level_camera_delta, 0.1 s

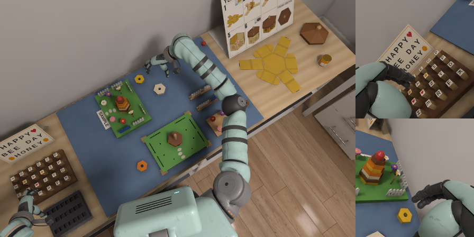R -86 928 520, -5 99 -16, -97 0 26, 72, tips 12 -3 105, 20 81 105, 6 82 105. L -491 925 -4, 0 100 0, 53 0 -85, 81, tips 13 10 103, 18 -89 104, 3 -89 105. Base. Camera 1098, 0 95 32, 100 0 0

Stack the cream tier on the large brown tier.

R499509501499507500499t501501500i500499500m500500500 L499502501500500500500 B500500500
